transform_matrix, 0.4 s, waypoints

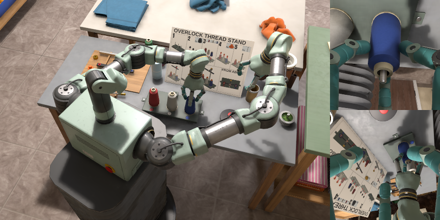R 568 -313 304, -5 29 -96, -78 59 22, 67, tips 0 -41 147, 36 21 147, -36 21 147. L 482 -95 104, -21 -3 -98, 75 -64 -14, 43, tips 0 30 147, 26 -16 147, -24 -14 146. Base. Camera -373 -507 1321, 49 32 -81, 54 -84 -1
right matrix: -0.627 -0.778 -0.045 0.568 -0.753 0.589 0.292 -0.313 -0.201 0.217 -0.955 0.304; gripper: 0.067; thumb: 0.000 -0.041 0.147; index: 0.036 0.021 0.147; middle: -0.036 0.021 0.147
left matrix: 0.621 0.755 -0.210 0.482 0.768 -0.640 -0.030 -0.095 -0.157 -0.143 -0.977 0.104; gripper: 0.043; thumb: 0.000 0.030 0.147; index: 0.026 -0.016 0.147; middle: -0.024 -0.014 0.146
base: 0.000 0.000 0.000

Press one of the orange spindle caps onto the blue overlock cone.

right matrix: -0.627 -0.778 -0.046 0.568 -0.753 0.589 0.293 -0.313 -0.201 0.218 -0.955 0.304
left matrix: 0.621 0.755 -0.210 0.480 0.768 -0.640 -0.030 -0.071 -0.157 -0.142 -0.977 0.169; gripper: 0.055; thumb: 0.000 0.036 0.147; index: 0.031 -0.018 0.147; middle: -0.030 -0.017 0.146
base: 0.000 0.000 -0.001
